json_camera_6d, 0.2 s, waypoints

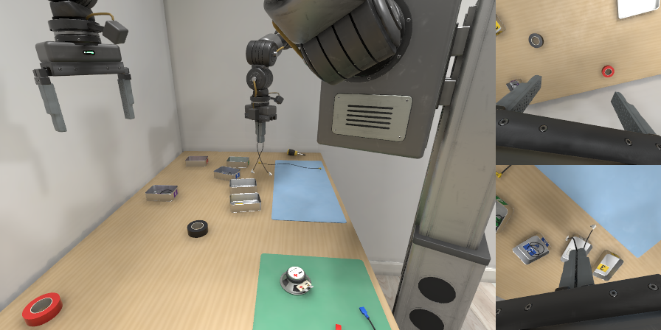R 46 -95 922, 3 93 36, 72 23 -66, 1. L -271 -85 456, 3 93 36, -58 31 -75, 110. Base. Camera 433, -3 -93 -36
{"right": {"position": [0.046, -0.095, 0.922], "rotation": [0.697, -0.277, 0.661, 0.716, 0.232, -0.658], "gripper": 0.001}, "left": {"position": [-0.271, -0.085, 0.456], "rotation": [0.815, 0.190, -0.548, -0.579, 0.310, -0.754], "gripper": 0.110}, "base": [0.000, 0.000, 0.000]}

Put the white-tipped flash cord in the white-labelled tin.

{"right": {"position": [0.014, -0.088, 0.907], "rotation": [0.939, -0.148, 0.311, 0.343, 0.328, -0.880], "gripper": 0.002}, "left": {"position": [-0.270, -0.086, 0.456], "rotation": [0.815, 0.190, -0.548, -0.579, 0.310, -0.754], "gripper": 0.110}, "base": [0.000, 0.000, 0.000]}
